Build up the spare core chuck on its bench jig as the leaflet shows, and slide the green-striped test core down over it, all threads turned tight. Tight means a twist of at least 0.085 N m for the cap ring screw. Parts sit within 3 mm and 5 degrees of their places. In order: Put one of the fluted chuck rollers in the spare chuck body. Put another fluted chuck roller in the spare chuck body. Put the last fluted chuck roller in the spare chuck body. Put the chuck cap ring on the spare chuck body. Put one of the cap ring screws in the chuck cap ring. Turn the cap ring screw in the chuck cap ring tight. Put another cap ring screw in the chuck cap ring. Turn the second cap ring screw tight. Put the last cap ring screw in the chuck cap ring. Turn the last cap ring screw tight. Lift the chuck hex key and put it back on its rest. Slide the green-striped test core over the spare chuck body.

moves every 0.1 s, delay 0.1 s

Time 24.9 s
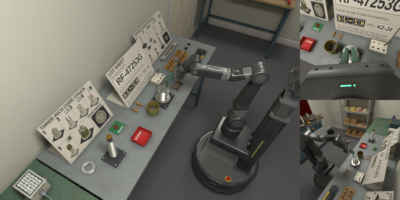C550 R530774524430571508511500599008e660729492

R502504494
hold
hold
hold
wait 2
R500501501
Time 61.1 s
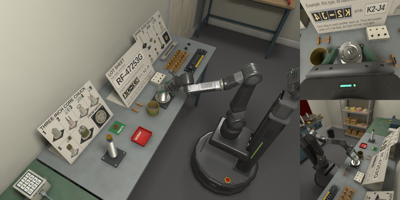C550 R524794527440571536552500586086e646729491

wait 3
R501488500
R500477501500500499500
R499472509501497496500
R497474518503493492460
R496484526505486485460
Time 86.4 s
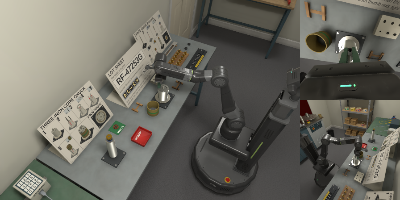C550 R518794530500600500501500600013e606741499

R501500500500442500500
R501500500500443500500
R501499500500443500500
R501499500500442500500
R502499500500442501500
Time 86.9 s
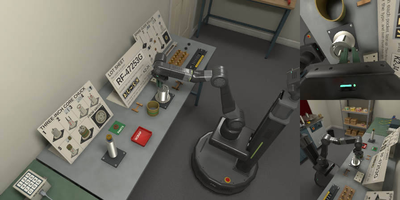C550 R518794530501600500411501546013e605742499

R502499500500442501500
R501499500500442500500
R500500500500442500500
R501500500500442500500
R502499500500442500500
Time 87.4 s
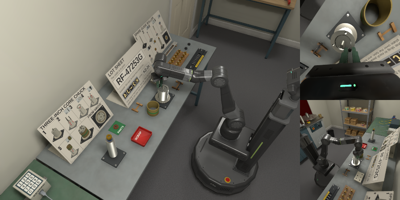C550 R518794530500600500420500440013e605741499

R501499500500446500487
R501499500500467501500
R501499500500489501500
hold
hold
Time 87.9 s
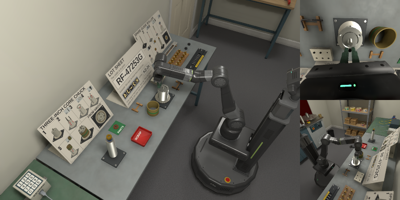C550 R519794530500600500460500408009e606741499

hold
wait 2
R501499500500524500500
R501499500500548500500
R501499500500556500500
R501499500500556500500
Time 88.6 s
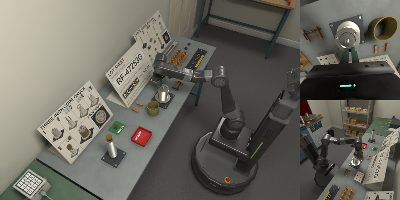C550 R518794530500600500423500436009e606741499

R501499500500556500500
R501499500500557500500
R501499500500557500500
R501499500500556500500
R502499500500556500500
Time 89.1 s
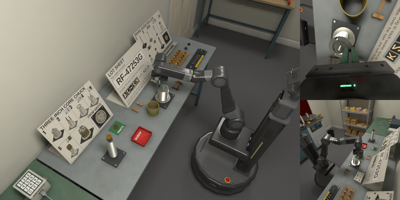C550 R518794530500600500408500539009e606741499

R502499500500556500500
R502499500500557500500
R502499500500557500500
R502499500500556499500
R502499500500556499500
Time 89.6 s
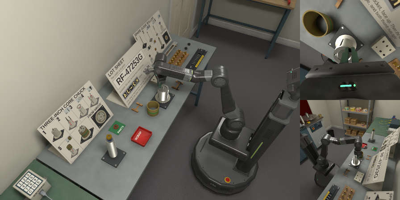C550 R518794530500600500491500600009e606741499

R502499500500557500500
R502499500500557500500
R502499499500556500500
R502499499500556500500
R502499499499556500500
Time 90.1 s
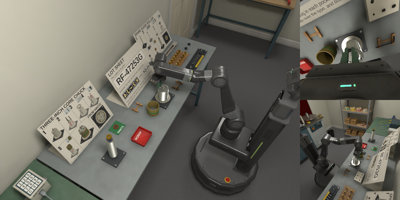C550 R518794530500600500584500554009e606741499

R502499499499556500500
R502499499500557500500
R501499499500557500500
R501499499500556500500
R501499499500552500510
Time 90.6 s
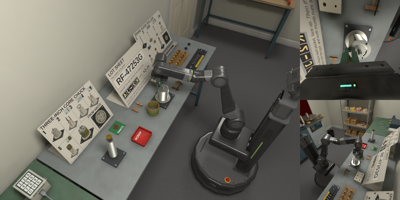C550 R518795530500600500587500451009e606741499

R501499499500533500504
hold
hold
hold
hold
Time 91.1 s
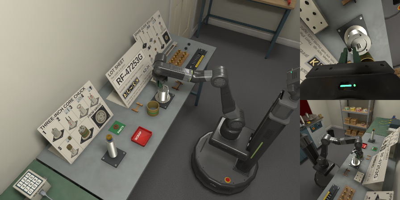C550 R518794529500600500561500421013e606741499

hold
hold
hold
R502499501
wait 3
R501487500
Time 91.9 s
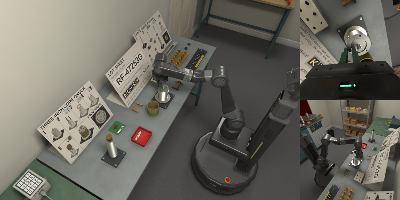C550 R519794530500600500561500421013e606741499

R501476502500499500500
R502478511500491500500
R503486521500481500507
R503496525500467500500
R503502524500455500500
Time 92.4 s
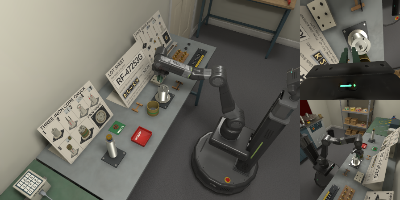C550 R519786537500600500582500443013e603743502

R504506525500450500500
R504507528500449500500
R504509531500449500500
R504510534500450500500
R504510534500450500500
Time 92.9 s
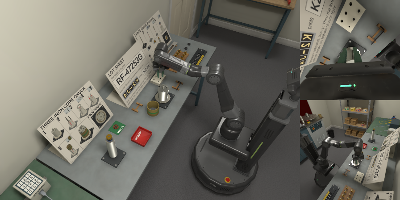C550 R521791554500600500594500535020e601745509

R504510533500449500500
R504511529500449500500
R503512526500449500500
R503518524500449500500
R503525522500451501500
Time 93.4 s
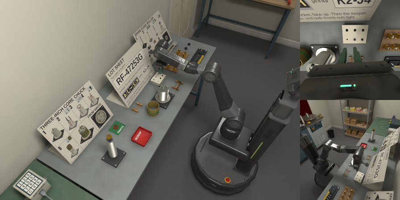C550 R523799570500600499523501597020e598749517

R502528513500455501500
R501526504501462500500
R501521499501478500500
R501516499
R501509499
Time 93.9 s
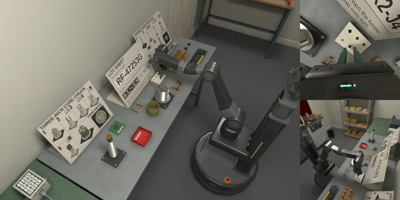C550 R523812573500600500469500595020e598750519

R501502500500500500500
hold
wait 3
R500499499
R500499498
hold
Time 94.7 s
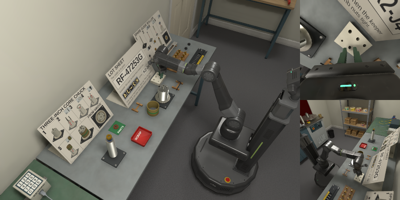C550 R523813573500600500469500595020e598750519

hold
hold
R501505500
R501510500
R501511500
R501508500
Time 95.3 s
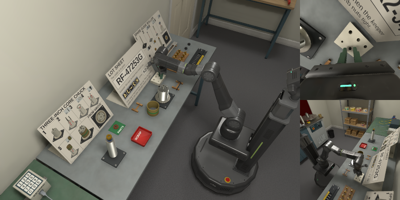C550 R523816573500600500469501595020e598750519

R501504500
hold
R501499500500500500480
hold
hold
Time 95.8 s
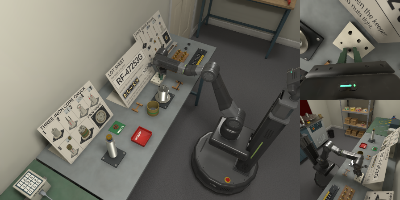C550 R523817573500600500469501595014e598750519

hold
hold
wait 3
R501489499500497501500
R501476498500493501500
R501464495500482500500
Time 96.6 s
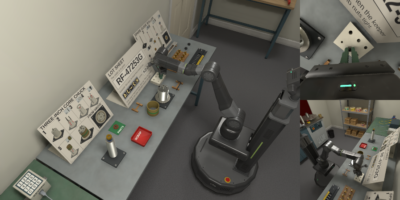C550 R523812573500600500464500593009e599749518

R501457492500470500500
R501453490500464500500
R502452488500462500500
R502456480500460500500
R502461472500457500500
